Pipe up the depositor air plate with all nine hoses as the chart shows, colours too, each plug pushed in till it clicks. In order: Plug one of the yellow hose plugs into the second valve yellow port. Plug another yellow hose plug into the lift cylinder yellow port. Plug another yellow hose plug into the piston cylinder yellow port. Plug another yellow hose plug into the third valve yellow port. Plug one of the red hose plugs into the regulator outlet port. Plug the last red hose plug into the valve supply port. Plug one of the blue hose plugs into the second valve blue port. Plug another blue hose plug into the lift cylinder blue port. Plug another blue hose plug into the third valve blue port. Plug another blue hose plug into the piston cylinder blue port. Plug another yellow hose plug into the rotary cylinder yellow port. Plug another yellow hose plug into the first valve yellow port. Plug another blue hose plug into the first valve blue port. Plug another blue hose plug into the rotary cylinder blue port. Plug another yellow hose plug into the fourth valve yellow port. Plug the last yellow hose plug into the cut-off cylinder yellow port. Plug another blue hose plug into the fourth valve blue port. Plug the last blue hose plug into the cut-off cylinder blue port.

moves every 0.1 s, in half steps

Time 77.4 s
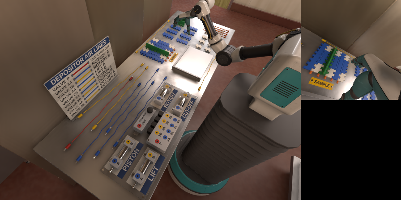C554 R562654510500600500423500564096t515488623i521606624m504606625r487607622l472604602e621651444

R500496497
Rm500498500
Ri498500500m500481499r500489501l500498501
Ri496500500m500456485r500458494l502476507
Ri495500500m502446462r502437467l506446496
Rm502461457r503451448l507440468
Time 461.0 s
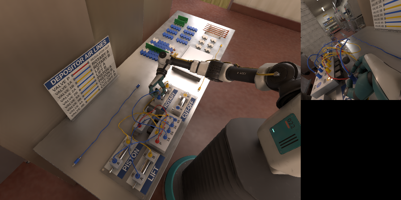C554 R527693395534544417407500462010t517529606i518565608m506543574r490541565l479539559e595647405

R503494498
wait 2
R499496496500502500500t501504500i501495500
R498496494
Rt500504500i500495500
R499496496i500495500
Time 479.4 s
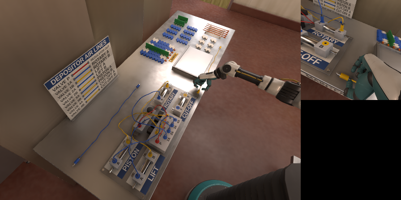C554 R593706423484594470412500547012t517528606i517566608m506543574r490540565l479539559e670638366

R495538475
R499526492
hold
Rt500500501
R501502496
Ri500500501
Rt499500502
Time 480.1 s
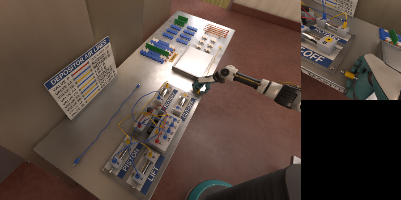C554 R593710421483594470412499547011t518529606i517566607m506543574r490540565l479539559e669641364

Rt500504501i501496501
Ri501495500
Ri500495500
Rt499503500i500495500
Ri500495500
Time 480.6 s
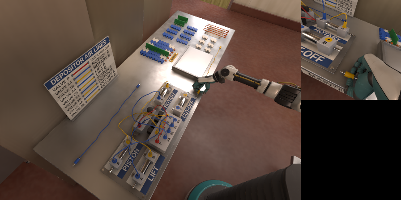C554 R593710421483594470412499547004t518533606i518559608m507543574r490540565l479539559e669641364

Rt499498500i500498500
Rt500501499i501498499
Rt500505498i501495497m500500497r500501498l501501498
Rt500508497i501493496r500500497
Rm500500497l501500497
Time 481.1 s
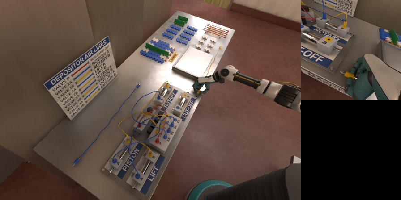C554 R592710421483594470412499547002t518534605i519558606m507543571r490540563l479540558e669641364

R501496496t500508497i501492497m500500497r500500497l500500497
R501488496m500500497r500500497
R499468494m500500497r500500497l500500498
R495444491t501506498m500500497r500501497l500501498
R481430469504494501500t501503499i501495498m500500497l501501498
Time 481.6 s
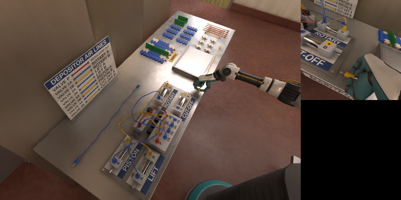C554 R592706421483594470412500547001t518534606i518558607m507543567r490540559l478540554e672639366

R458430438510486503500t501502499i501496498m500500497r500501498l500501498
R438436408515478507500m500501498r500501498l500501498
R426446394518472507500t500504498i501495498
R423452389519468508500t500503498i501496498m500501499r500501499
R420456386522466510500r500501499
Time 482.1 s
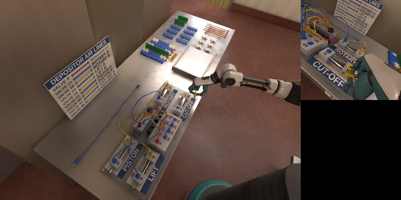C554 R577691399484597480404490528002t518534606i519558608m507545564r490542557l478541551e679637366

R421458387524464512500
R420460386527462514500i500496498r500501500
R421462387530462514500
R421462385531462515500
R423464386533462516500
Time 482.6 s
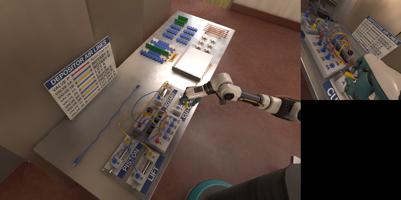C554 R558683374477597497403477494003t519534606i518558608m507545563r490543556l478541551e669653355

R423464386533460519500
R424464387535460521500
R423464386538460520500
R424464387538462520500
R424464387538462523500
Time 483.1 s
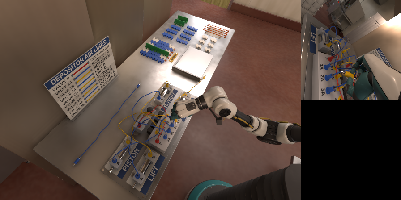C554 R539675348459590515416469456003t519534606i518558608m507545563r490543556l478541551e649667332

R424464387540464524500
R424464390540466524500
R427462400540468524500
R437458418538470526500
R464464471540472527500i501495497
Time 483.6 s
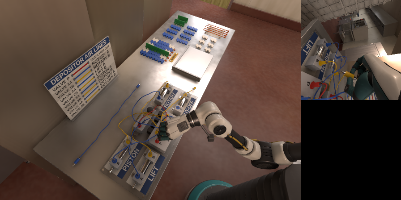C554 R521666326437573527437473427003t519534606i518558608m507545563r490543556l478541551e632669306

R505476545538474526500i501495498
R538490605537474525500t500504498i501495497
R551498631534476525500t500505498i501494497
R552502632531478525500t500506497i501493496
R549506627530482524500t500505497i501494497r499500499
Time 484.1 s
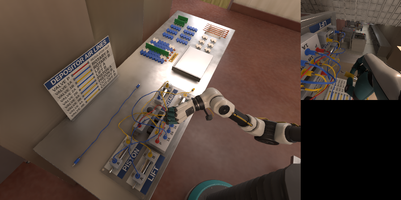C554 R528664351419549531457486411002t519534606i518558607m507545563r490543556l478541551e645666331

R545524613529484521500t500502499i501496499
R537556594526488519500
R525582564520490516500i501496498
R513590531514492511500
R505578509509494508500
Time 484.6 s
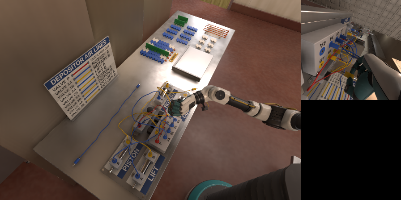C554 R534679369411533531467497406003t519534606i519558608m507545563r489543556l478541551e658659347

R501564498
R500540497
hold
R501502496
hold
hold
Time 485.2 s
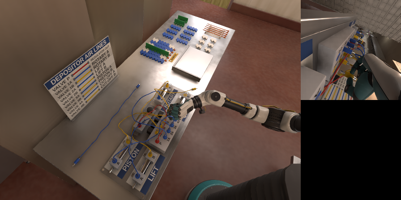C554 R534686369410532530467498405003t519534606i519558608m507545563r489543556l478541551e657661345

R501502496505500497500t499504498i500495498r500500501
R501508496511500493500
R501514496509500495500
R500514497
R500514497
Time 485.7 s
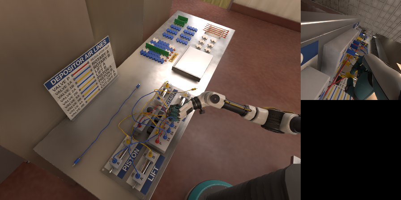C554 R534689368411533532467503405002t518534606i518557608m507545563r490543557l478541551e656662343

R500510497
R503508497
R501506498
Rt500505498i501494497
R501502496r500500499
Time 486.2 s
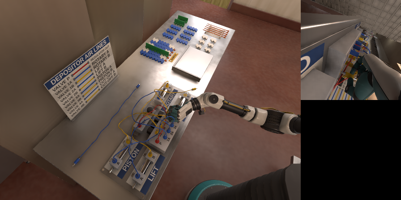C554 R534691369411533532467503405002t517534606i518557608m507545563r490543557l478541551e655662343

Rt501507497i501493496
Ri501492496r500501499
Rt501509496i502491495
R504498498499502502500i502490495
R506492499495500503500
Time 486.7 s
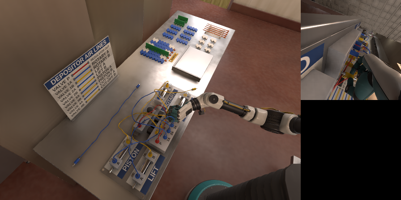C554 R534691368411533532467503406002t517534606i518557608m507545563r490543556l478541551e656662343

R511488509495500503500t502510496
R518490522496500502500t501509496
R520494532t501506498i501494497m500501499l500501499
R518498535t500504498i501495497
R505500535l501500500
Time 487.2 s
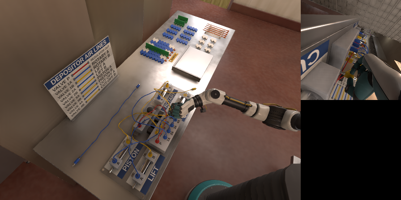C554 R538690374411533531467499406002t518534607i518557608m507546563r490543556l478542551e658659347

R489504532m500499501
R476504532r500500501
R469502532
R469496532
R475494528
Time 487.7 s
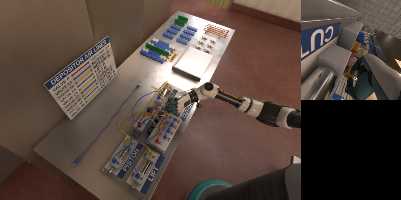C554 R533692382410532531467499406002t517534606i518557608m507545563r490543557l478542551e648655349

R489490514500500500500
R505484491
R522476466
R538474446
R536476436
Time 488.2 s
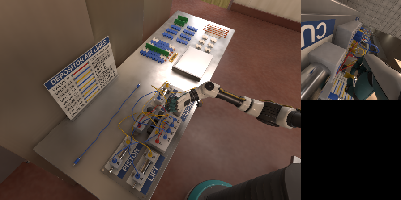C554 R534689380411533531467499406002t517534606i518557608m507545563r490543557l478542551e652656349

R519486435
R497492446
R484498459
R486498473
hold
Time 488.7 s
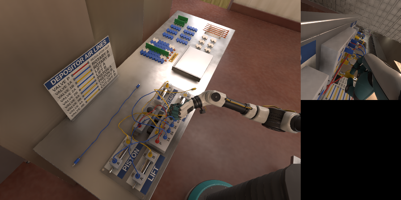C554 R535687369411532531467499406002t517534606i518557608m507545563r490543557l478542551e657661345

R499496494
hold
hold
R509496515
R518494532
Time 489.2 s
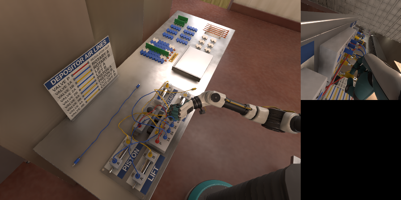C554 R535687369410532531467499406002t517534606i518557608m507545563r490543557l478542551e657661345

R523494547
R521498548499498502500
R516502541
R512502533
R506500518
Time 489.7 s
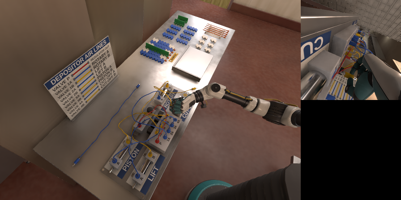C554 R539688379410532530468498405002t517534606i518557608m507545563r490543557l478542551e658655351

hold
R501496498
hold
hold
hold
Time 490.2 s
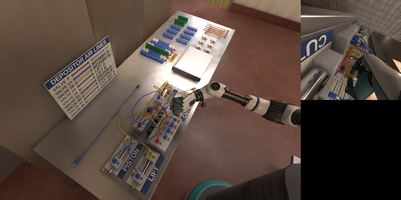C554 R539688381410532530468498405002t517534606i518557608m507545563r490543557l478542551e658655352

R495494478501502498500
R488490457
R482490439
R480494442
R481500454
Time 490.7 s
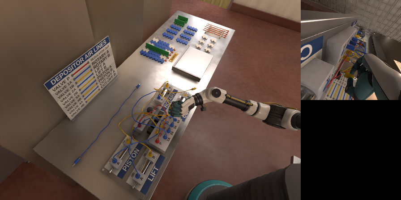C554 R536687372411532531467499406002t517534606i518557608m507545563r490543557l478542551e658659347

R487504469
R493508487
R498512493
R500510497
hold
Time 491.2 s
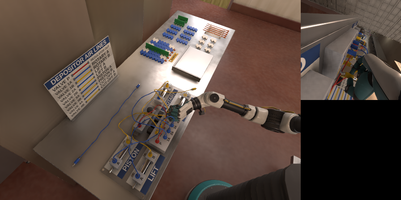C554 R534690368411532531467499406002t517534606i518557608m507545563r490543557l478542551e656661344

hold
hold
hold
R500494497501500496500
R500494497501502493500
R500498497
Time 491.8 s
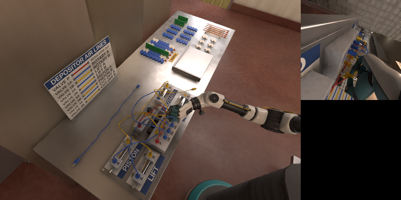C554 R534690368411534531467500406002t517534606i518557608m507545563r490543557l478542551e656662343

R501504496
R501508496
R500506497
R501504498t501505498i501494497
Rt501506497i501493496r500500499
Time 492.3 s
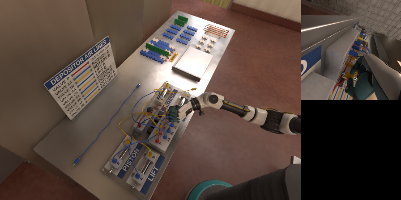C554 R534691368412535531466500406002t517534606i518557608m507545563r490543557l478542551e655662343

Rt501507497i501492496
R501502498501500498500t502508496i502491495m500501499
Rt502509496
Rt502510495i502490494
hold
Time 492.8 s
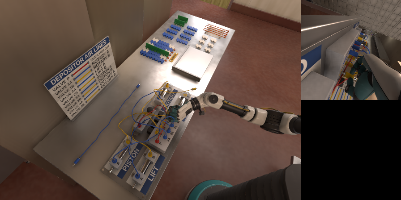C554 R534691368412535531467500406002t517534606i518557608m507545563r490543556l478542551e655662343

R503498497
R500490497
R501486498
R504486498t501508496i502491495
R505492497503502500500t500505498i501494497
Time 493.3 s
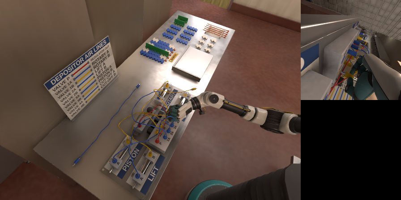C554 R534690368412536531467501406002t518534606i518557608m507545563r490543556l478542551e656662343

Ri501495497
R501500496m500499501
R501504498
R501508498
R501508498
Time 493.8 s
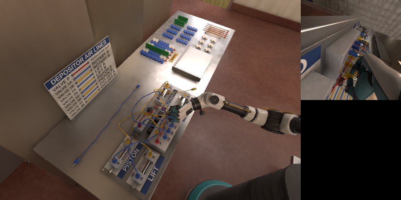C554 R535691368412535532466502406002t517534606i518557608m507545563r490543556l478542551e656662343

hold
R503504497i501493497
Rt501507497i501492496
hold
Rt502509496i502491495m500501499
R501502498t502510495i502489494
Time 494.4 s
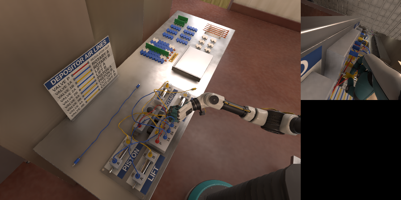C554 R535691368412535532466501406002t517534606i518557609m507545563r490543556l478542551e656662343

R501496498
R500488497
R498486496499502502500
R497488495t501507497i502492496
Rt501505498i501495497
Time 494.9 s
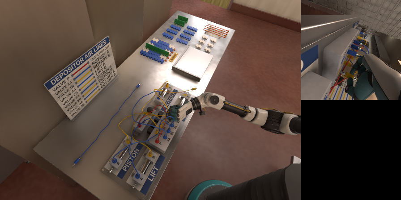C554 R534690368412535533465500406002t517534606i519557609m507545562r490543556l478542551e656662343

R498496496
R500502497m500499501
R500506497i501494497
R501508498
R500506497t500506497
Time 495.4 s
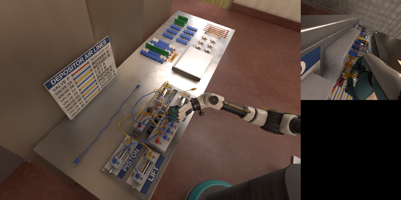C554 R534691368412535533465500406002t517534606i518557609m507544563r490543556l478542551e656662342

R501504498500500500500t501507497i502492496
R503504497t501508496i502491495
Rt501509496m500501499
Rt501510495i501490494
Ri502489494
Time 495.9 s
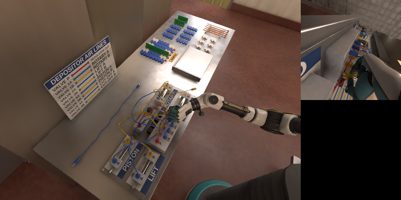C554 R534691368412535532465500406002t517534606i518557609m507545563r490543556l478542551e655662342

R501498498
R500490497
R501488498500500497500
R505486497499498494500
R507490498499498494500t501508496i499492495
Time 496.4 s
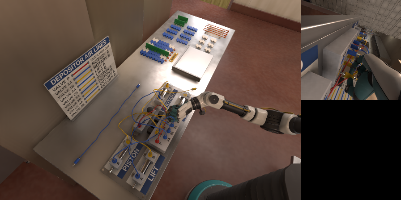C554 R534690368413538531466500406002t517534607i521556609m507545562r490543556l478542551e655662343

Rt501506498i499494497
R501500498
R501504498m500499501
R501508498
R501508498
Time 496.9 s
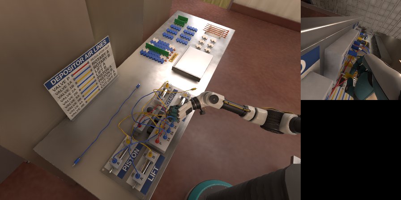C554 R535691368413538531466500406002t517534607i519557609m507545563r490543556l478542551e655662343

hold
R503504497t501507497i501493496
Ri501492495
Rt501509496i501491495
Rt502510495i502490494m500501499
R501500498t502511494i502489493
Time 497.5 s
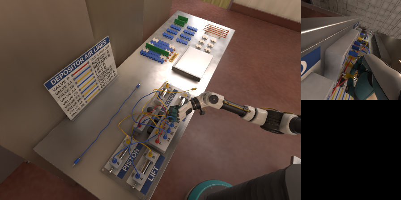C554 R535691368413538531466500406002t516534607i518557609m507545563r490543556l478542551e655662343

R501494498
R500488497t502511495
R499486494497500507500t502509495i502490494
R501488493493502512500t501506497i501493496
R504496495494502511500t501506498i501494497
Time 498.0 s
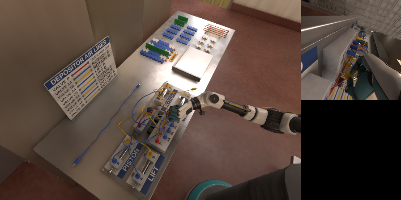C554 R534690368412536531466497406002t517534607i518556609m507545562r490543556l478542551e656662343

Rm500499501
R503502497
R501506496
R501508496
R500508497t501506497
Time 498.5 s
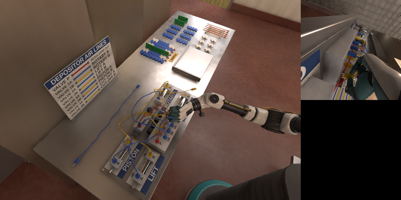C554 R535691368411534531466495406002t517534607i518557609m507544563r490543556l478542551e657662343

Rt501507497i501493496
Rt502508496i502492495
Rt502509496i502491494
Rt502510495i502490494m500501499
Rt502511495i502489493
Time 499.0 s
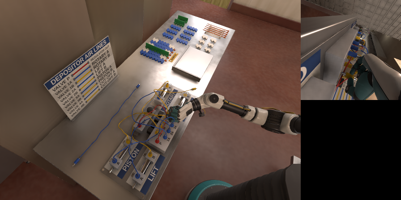C554 R535691368411534531466495406002t516534607i518557609m507545563r490543556l478542551e656662343

R501500498
R500490497
R500484497
R500476497
R500478497t501508496i502492495
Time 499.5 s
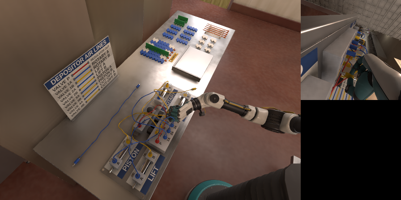C554 R534690368411534531466495406002t517534607i518557609m507545562r490543556l478542551e657662344

Rt501505498i501494497
hold
Rm500499501
hold
R501498498
R498502499501500498500
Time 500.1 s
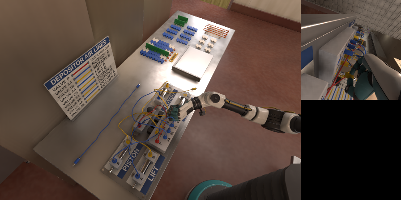C554 R534688368411534531466495406002t517534607i518557609m507544563r490543556l478542551e657661344

R497508500
R496512499
R498512499
R500510497
R501506498
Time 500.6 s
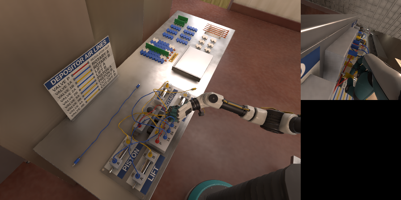C554 R534691368411535531466496406002t517534607i518557609m507544563r490543556l478542551e655662343

hold
hold
hold
R505506497501500506500t502509496i502491495m500500501r500499501l500500501
R510514498500500513500t502513493i503488492
